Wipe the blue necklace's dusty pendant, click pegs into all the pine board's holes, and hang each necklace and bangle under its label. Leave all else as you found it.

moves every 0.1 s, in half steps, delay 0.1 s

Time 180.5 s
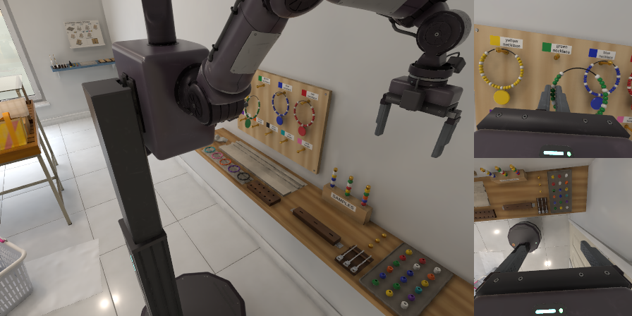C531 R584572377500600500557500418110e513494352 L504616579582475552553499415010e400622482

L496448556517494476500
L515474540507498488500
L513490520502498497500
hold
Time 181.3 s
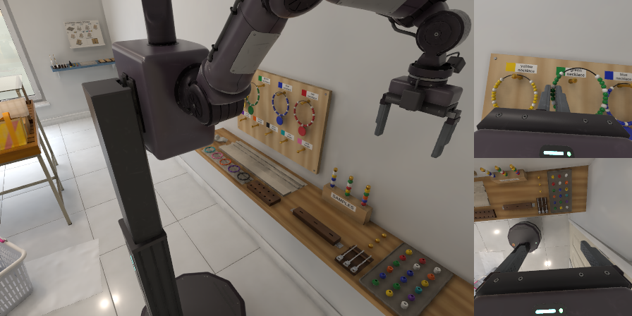C531 R584572377500600500557500418110e512494352 L505606590574457551557500418010e408624491

hold
L497502501
hold
hold
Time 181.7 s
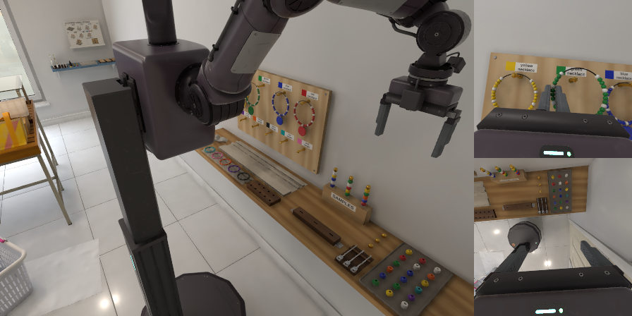C531 R585572377500600500557500418110e512494352 L505607590575458551557500418010e408624491

hold
hold
L514498511
L533498523
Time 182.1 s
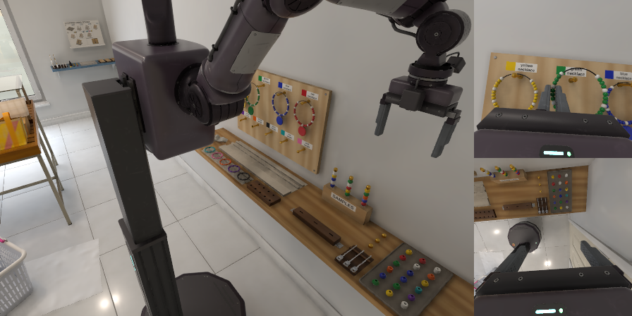C531 R584572377500600500557500418110e512494352 L505607591575458551557500418010e408624491

L539502529
L537510528
L524520517
L509526508500500500517
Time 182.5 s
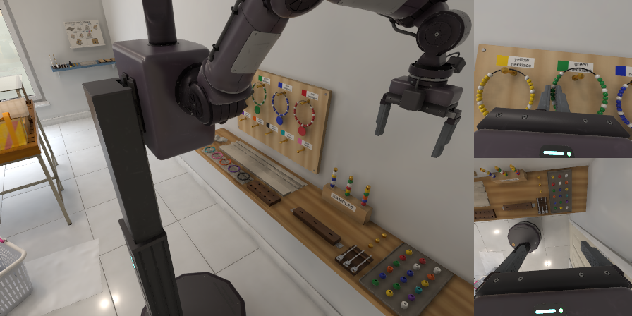C531 R585572377500600500557500418110e513494352 L514608596574457551557500418010e415624498

L499518502
hold
hold
hold
